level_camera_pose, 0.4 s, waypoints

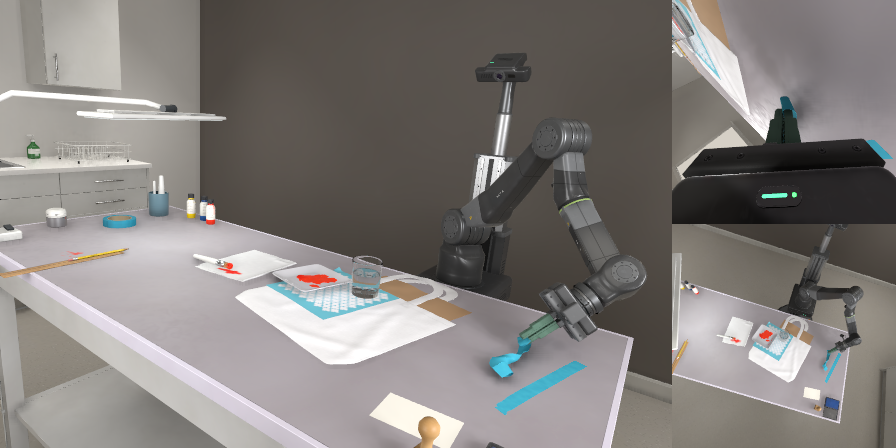R 429 418 862, -78 63 -5, 60 72 -34, 2. Camera 450, 2 23 97, 100 -7 0
R607604466422563495560572466002

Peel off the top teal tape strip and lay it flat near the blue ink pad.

R608605465423563496561572466000
